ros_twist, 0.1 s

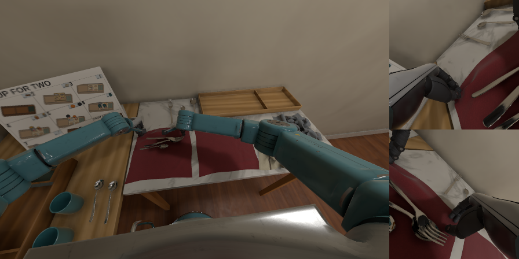R 537 -2 856, -1 0 -100, 100 0 -1, 17, tips 15 31 124, 21 64 126, 4 64 126. L 553 215 855, -1 0 -100, -100 0 1, 0, tips 14 -43 124, 22 -51 125, 4 -50 125. Base. Camera 126 -10 1402, 60 -8 -79, -13 -99 0

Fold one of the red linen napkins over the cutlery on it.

right_twist: {linear: {x: 0.014, y: -0.012, z: 0.025}, angular: {x: 0.00, y: 0.00, z: 0.00}}
right_gripper: {position: 0.019}
right_thumb: {thumb_x: 0.003, thumb_y: -0.017, thumb_z: 0.002}
right_index: {index_x: 0.000, index_y: 0.000, index_z: 0.000}
right_middle: {middle_x: 0.000, middle_y: 0.010, middle_z: -0.005}
left_twist: {linear: {x: 0.000, y: 0.000, z: 0.000}, angular: {x: 0.00, y: 0.00, z: 0.00}}
left_gripper: {position: 0.000}
left_thumb: {thumb_x: 0.000, thumb_y: 0.000, thumb_z: 0.000}
left_index: {index_x: 0.000, index_y: 0.000, index_z: 0.000}
left_middle: {middle_x: 0.000, middle_y: -0.010, middle_z: -0.004}
cmd_vel: {linear: {x: 0.000, y: 0.000}, angular: {z: 0.00}}
